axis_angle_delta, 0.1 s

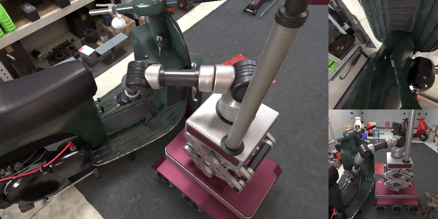R 689 260 451, 61 43 -66, -79 27 -55, 45. Camera -135 646 1613, 39 -44 -81, -75 -66 0

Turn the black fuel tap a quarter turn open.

position: -0.5 0.7 -0.5; rotation: -0.38 -0.93 -0.02 0.7
